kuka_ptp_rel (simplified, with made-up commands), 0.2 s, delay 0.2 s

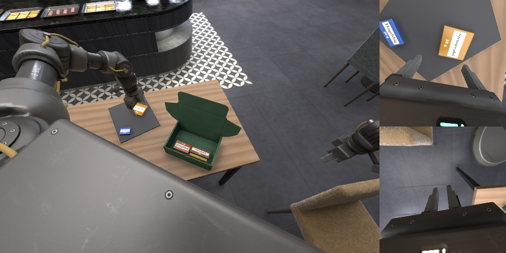R joints 90 44 -113 86 -68 1 83, 545 -385 170, 0 0 -100, -76 65 0, 20. L joints 81 58 -119 78 -53 3 28, 475 532 79, 0 -1 -100, 99 10 0, 99. Torso joints 869. Base. Head 26 58. Camera 112 30 750, 48 23 -85, 44 -90 0

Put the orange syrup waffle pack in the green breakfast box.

R: PTP_REL {A1 0.03, A2 0.05, A3 0.01, A4 0.14, A5 -0.02, A6 -0.05, A7 0.07}
L: PTP_REL {A1 -0.65, A2 -0.95, A3 -0.22, A4 -3.34, A5 0.41, A6 1.81, A7 -1.56}
